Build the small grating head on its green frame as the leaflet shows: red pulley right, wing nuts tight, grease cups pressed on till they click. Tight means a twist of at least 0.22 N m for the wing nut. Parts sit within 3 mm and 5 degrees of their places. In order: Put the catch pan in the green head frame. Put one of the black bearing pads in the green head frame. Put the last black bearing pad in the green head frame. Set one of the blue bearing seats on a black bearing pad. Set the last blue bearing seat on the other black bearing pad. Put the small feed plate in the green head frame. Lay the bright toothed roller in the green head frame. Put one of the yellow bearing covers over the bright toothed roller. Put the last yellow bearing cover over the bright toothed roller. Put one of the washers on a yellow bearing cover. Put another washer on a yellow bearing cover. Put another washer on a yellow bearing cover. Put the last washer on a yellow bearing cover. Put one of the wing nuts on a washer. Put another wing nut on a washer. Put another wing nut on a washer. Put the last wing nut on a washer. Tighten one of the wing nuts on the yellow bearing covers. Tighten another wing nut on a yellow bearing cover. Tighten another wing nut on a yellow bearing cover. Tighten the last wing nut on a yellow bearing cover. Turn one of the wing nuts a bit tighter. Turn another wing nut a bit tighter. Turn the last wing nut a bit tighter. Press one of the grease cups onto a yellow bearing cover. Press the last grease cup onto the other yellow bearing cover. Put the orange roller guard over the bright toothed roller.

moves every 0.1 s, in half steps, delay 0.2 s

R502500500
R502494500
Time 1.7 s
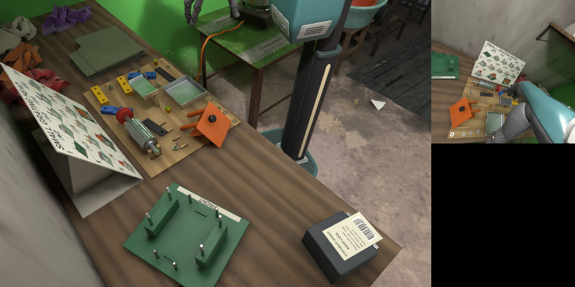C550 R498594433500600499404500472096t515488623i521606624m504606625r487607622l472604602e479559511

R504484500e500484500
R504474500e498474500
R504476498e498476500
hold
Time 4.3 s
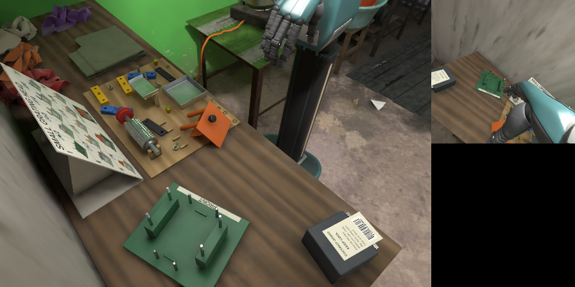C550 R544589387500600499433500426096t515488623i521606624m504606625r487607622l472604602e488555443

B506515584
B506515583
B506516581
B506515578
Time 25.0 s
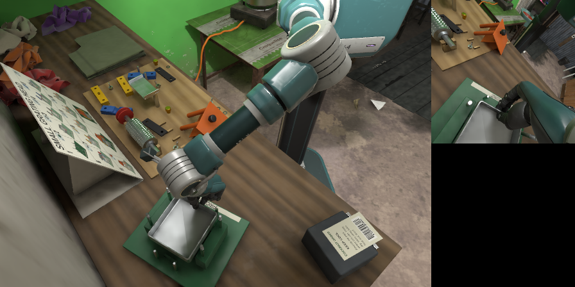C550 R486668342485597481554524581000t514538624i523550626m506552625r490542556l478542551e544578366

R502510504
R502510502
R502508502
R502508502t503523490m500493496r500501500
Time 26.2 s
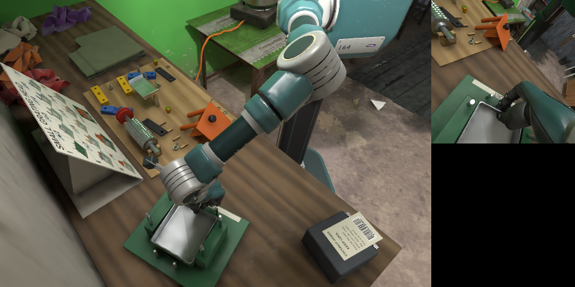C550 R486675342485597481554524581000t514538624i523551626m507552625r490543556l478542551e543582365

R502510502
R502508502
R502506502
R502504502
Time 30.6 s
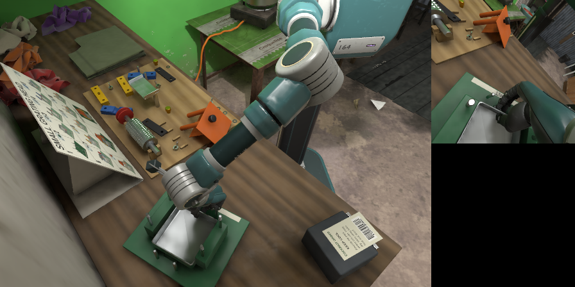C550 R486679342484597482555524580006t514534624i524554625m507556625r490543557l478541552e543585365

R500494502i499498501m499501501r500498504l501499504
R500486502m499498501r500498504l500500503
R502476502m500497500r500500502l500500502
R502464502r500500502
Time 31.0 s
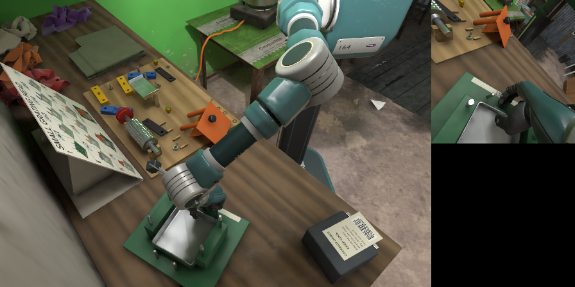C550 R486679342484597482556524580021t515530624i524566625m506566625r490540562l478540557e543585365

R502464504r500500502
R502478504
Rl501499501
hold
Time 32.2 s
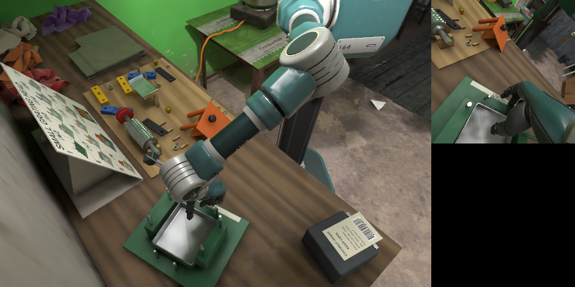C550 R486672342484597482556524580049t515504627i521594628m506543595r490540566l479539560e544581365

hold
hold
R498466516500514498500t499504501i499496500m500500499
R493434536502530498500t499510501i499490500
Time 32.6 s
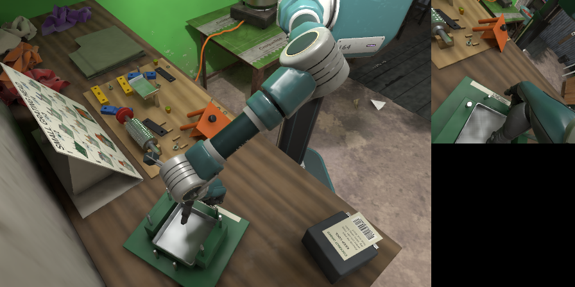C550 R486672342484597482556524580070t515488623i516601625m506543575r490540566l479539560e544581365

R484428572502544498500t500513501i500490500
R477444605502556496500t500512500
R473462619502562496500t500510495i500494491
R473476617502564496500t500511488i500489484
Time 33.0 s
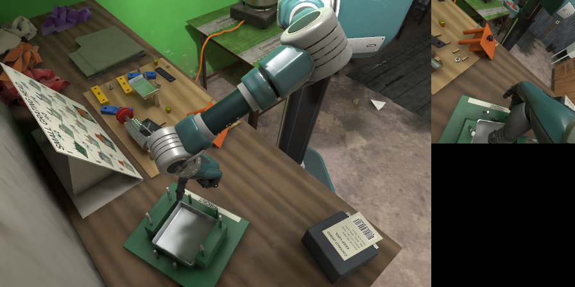C550 R484661353482597487574522564053t515499624i515590626m506544574r490540566l479539560e543573367

R475484611502564494500t501512483i501490483e443474523
R477488607502564494500t501509486i501491489e437478526
R477492605502564494500t500505493i500497496e435484528
R477494603502564496500t500503497i500497499
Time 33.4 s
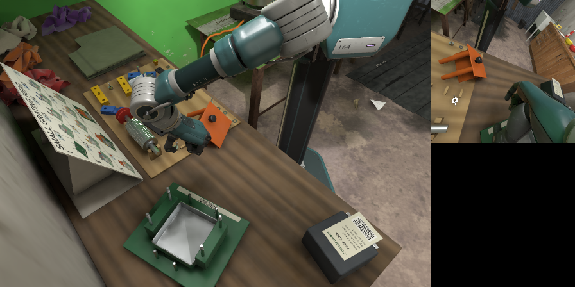C550 R477656378482598496596518522033t516514611i516578609m506543574r490540566l479539560e534564372

R477494601500564496500t500501500i500498500
R476496597500564496500t500504499i501494498m500500498r500500499l500500499
R476498597500566496500t500502500i500499500m501500500r500499500l500501500
R478498595498564496500t501506499i501495499m500500498r500500498l500500499
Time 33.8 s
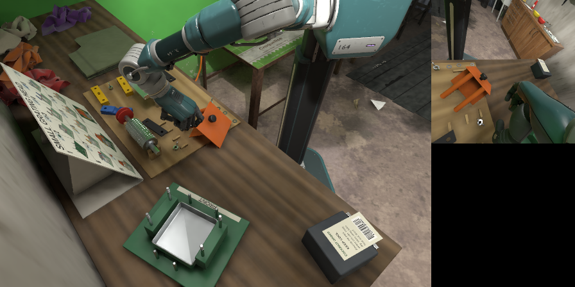C550 R472655400486599504596514475027t516518607i516574608m506544574r490540566l479539560e520561379

R478498595496564496500t501500500i499503501m500500501r500500501l500500501
R478500595498564498500
R476502597498564498500r500500501
R478502597496564498500i500501500
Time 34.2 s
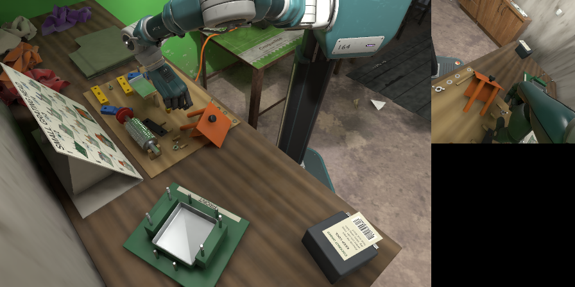C550 R467655420493599508573510432022t517521606i517572607m506543573r490540566l479539559e505561388

R476502597496564498500t499500500
R476504599496564498500
R477506601498564500500
R477508603498564500500
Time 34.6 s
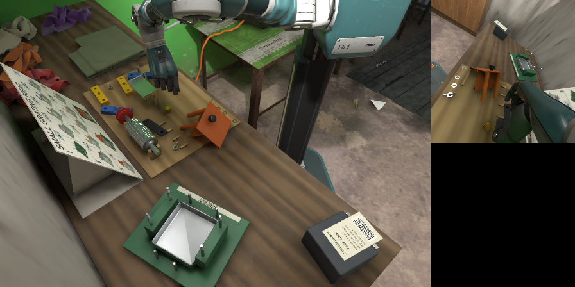C550 R462655441499600507533507406024t517520606i516574607m506544574r490540566l479539560e491564401

R477510605496564502500
R475516609496564502500
R475522613498564502500
R475532615498564502500
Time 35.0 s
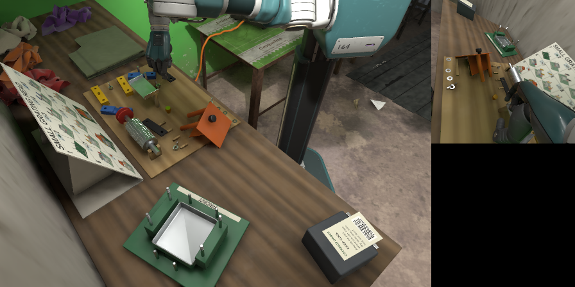C550 R456658463502600504486504401024t516520606i516574607m506544574r490540566l479539560e479572416

R475552609498562504500
R478572597498558504500
R488580562498544504500
R495574528500530504500
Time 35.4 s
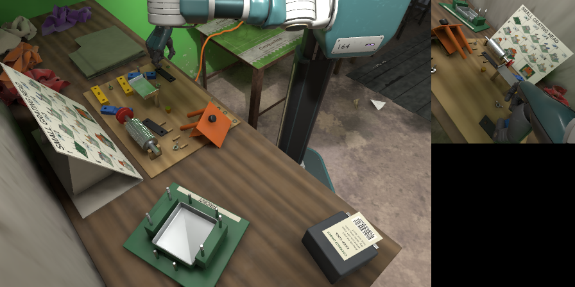C550 R450667487502600500442502418024t516520606i516574607m506544574r490540566l479539560e470586434

R498544504502516504500
R502514496
R502500496
R502500498
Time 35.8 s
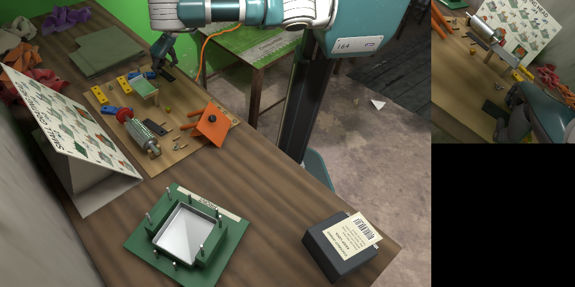C550 R449679493501600499427500431024t516520606i517574607m506544574r490540566l479539560e468594442

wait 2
R502498496
hold
R502500496
hold
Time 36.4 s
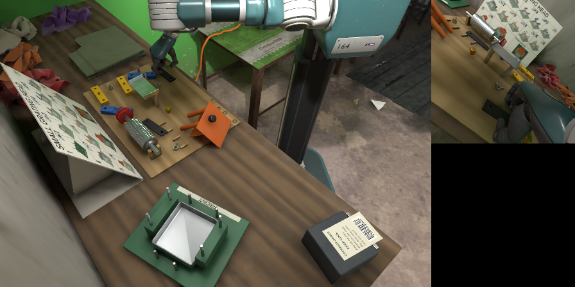C550 R449680493500600500428500431024t516520606i516574607m506544574r490540566l479539560e468594442

hold
hold
R502500498
R502506498
R502510498
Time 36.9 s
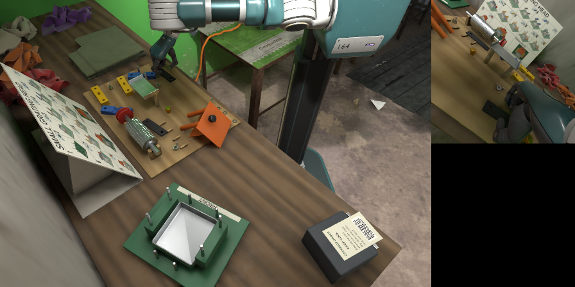C550 R449680492500600500428500431024t516520606i516574607m506544574r490540566l479539560e468594442

R504510500
R504510500500502498500
R502510500
R502510498
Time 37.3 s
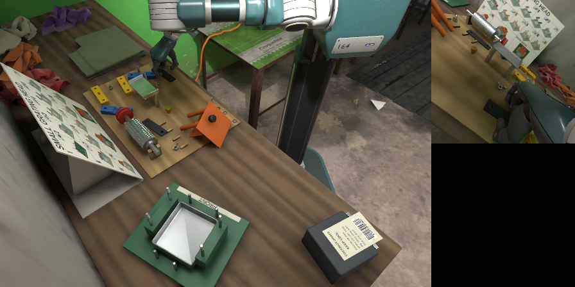C550 R449682492501600500428500431024t516520606i516574607m506544574r490540566l479539560e468594443

R502510498
R502510498
R502510500
R502510500
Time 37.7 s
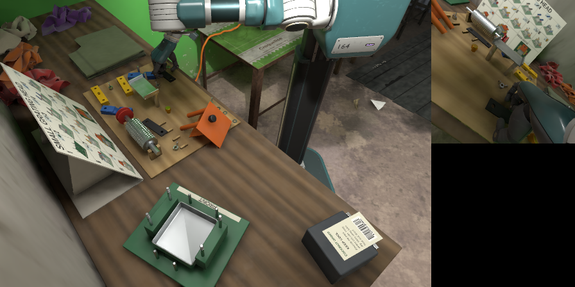C550 R449684492501600499427501432024t516520606i516574607m506544574r490540566l479539560e468595443

R502508500
R502506498
R502504498
R502504498
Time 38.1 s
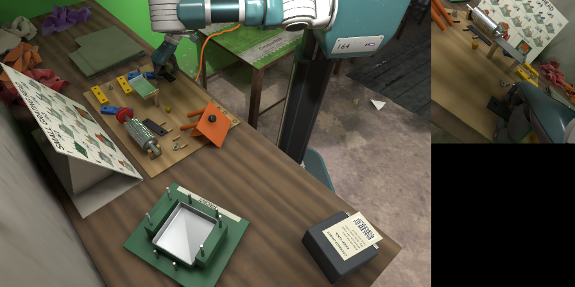C550 R449687492501600499427501432024t516520606i517574607m506544574r490540566l479539560e468596444

hold
R502502498
hold
Ri500500501
hold
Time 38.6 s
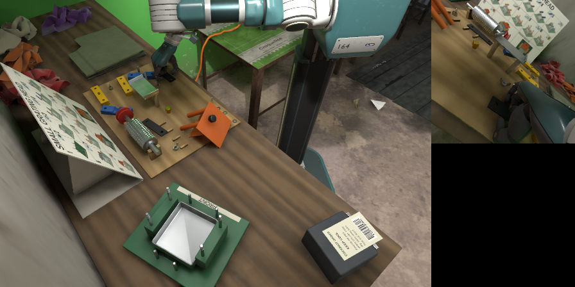C550 R449687492501600499427500432024t516520606i517574607m506544574r490540566l479539560e468597444

hold
Rt501504500i500496501
hold
R504502500t501504500i501495500
Rt501503500i501495500
R504500500t500502500i500495500
Rt500502500i500496501
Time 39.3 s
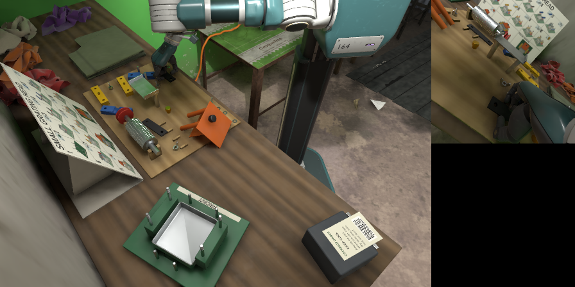C550 R449688492501600499427500432018t517524606i517569607m506544574r490540566l479539560e468597444

Rt500502500i500496501
Rt500499500i500500501
R502502500t500501499i500498499m500500499r500500499l500500499
Rt500503499i500497499m500500497r500500497l500500497
Rt500503499l501500497
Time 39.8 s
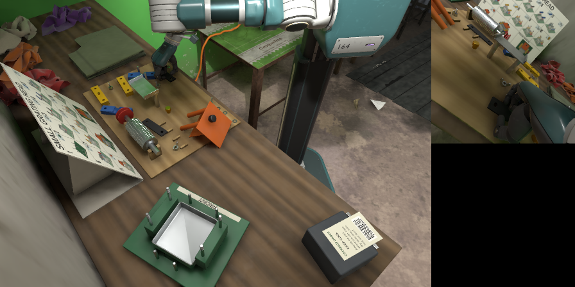C550 R449687492501600499427500432015t517525606i517565608m506544574r490540566l479539560e468597444

Rt500504499i500496499m500500497r500500497
Ri501495499m500500497r500500497l501501497
Rt500504498i501494498m500500497
Rt500505498m500500497r500500497
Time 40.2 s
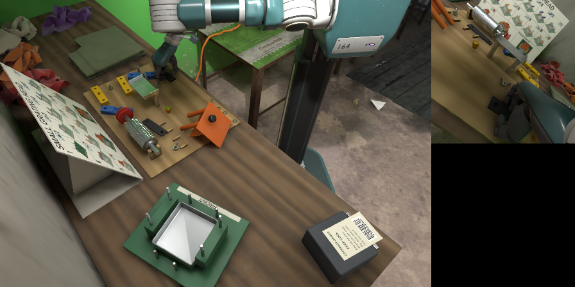C550 R449687492501600499427501432013t517527606i517565607m506544571r490540563l479539557e468597444

R502496498m500500497r500500497l500500498
R502486498
R502474498i501493497m500500497r500501497l500500498
R502462498502498500500
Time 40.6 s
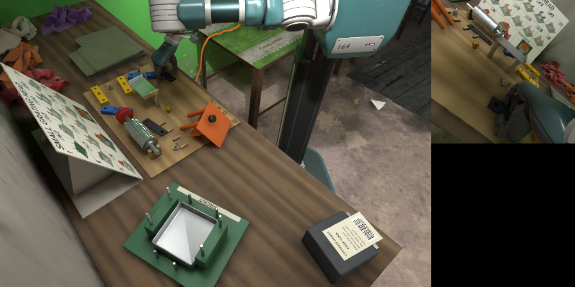C550 R449687492501600499427501432013t517527607i517566608m506544567r490540559l479540554e468597444

R504440492502492500500
R507408480500482500500m500501498r500501499l500501499
R513394456498476502500
R520398427500472500500
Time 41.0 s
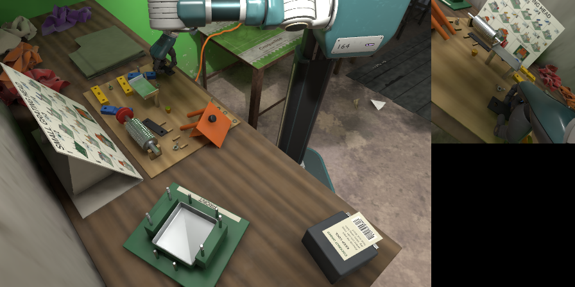C550 R449677491501600500430501429013t517527607i517566608m506544564r490541557l479540552e469593441

R528414401500468500500r499501499l500501499
R533434385500466500500
R537452377498464498500
R539464373498462498500
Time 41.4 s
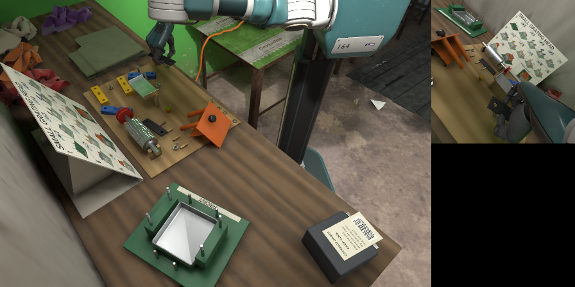C550 R454656475500600501447501415013t517527607i517566608m506545563r490542556l478542551e473579427

R539472371498460498500
R539478369500458498500
R539482369500458500500
R539486369498458500500
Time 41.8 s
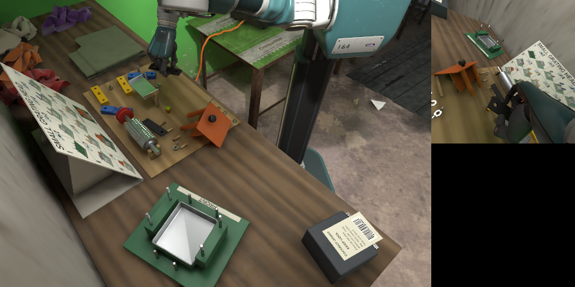C550 R461649448501600500473501404013t517527607i517566608m506545563r490542556l478542551e486565408

R539488371498456500500
R539490373500456500500
R539492373500456500500
R539494373498458498500
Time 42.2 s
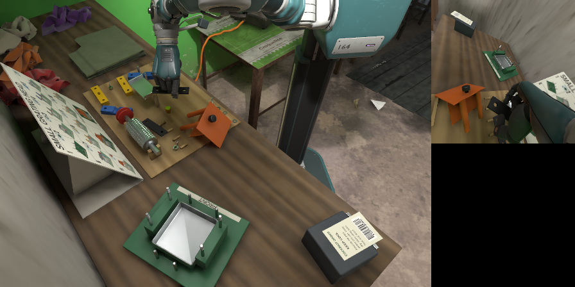C550 R469646419500600501505501400013t517527607i517566608m506545563r490542556l478542551e504556392

R537496373498458498500
R537498373498458500500
R539498373498458500500
R539498373498460500500
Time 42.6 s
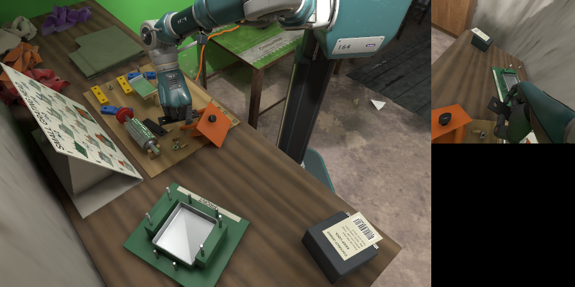C550 R477645391500600501536501407013t517527607i517566608m506545563r490542556l478542551e523554382

R537500373498462500500
R537502373498462500500
R537504375498464500500
R539508375498468500500
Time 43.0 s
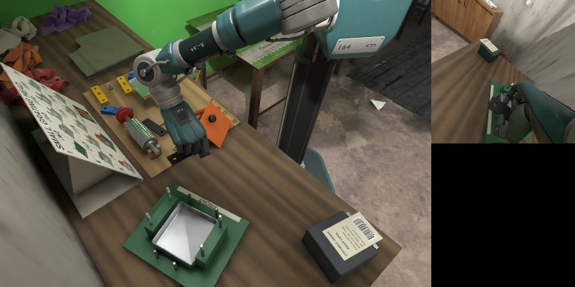C550 R485646363500600501562501422013t517527607i517566608m506545563r490542556l478542551e536556376

R539512375498470500500
R537518375498472500500
R529530397498476500500
R518544436498484500500
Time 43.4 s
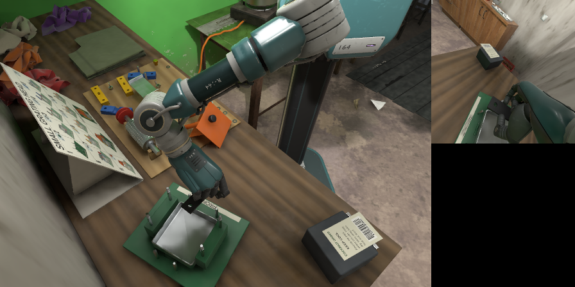C550 R494648335500600501580501440013t517527607i517566608m506545563r490542556l478542551e541564371

R507540470498492500500
R500520492
hold
hold
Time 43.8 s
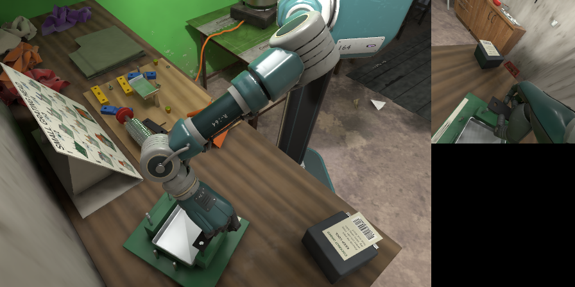C550 R497656322500600502586501449013t517527607i517566608m506545563r490542556l478542551e539574368

hold
R502498502
hold
R502496504
hold
R502498504
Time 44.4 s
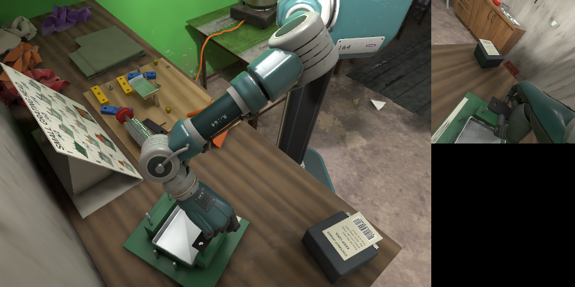C550 R497656322500600501586501448013t517527607i517566608m506545563r490542556l478542551e538575368

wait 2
R502500504
R500504504
R500508504500500502500
R500510504
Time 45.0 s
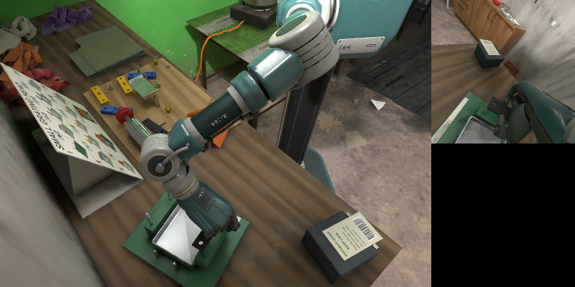C550 R497656322500600501586501448013t517527607i517566608m506545563r490542556l478542551e538575368

R502508504
R502506502
R502506502
R502506504
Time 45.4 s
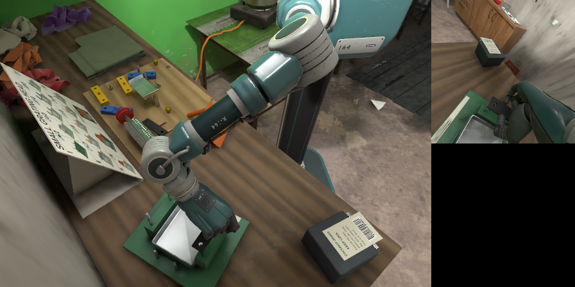C550 R497658323499600501586501448013t517527607i517566608m506545563r490542556l478542551e538576367

R502506504
R502504502
R502506502
R502508502
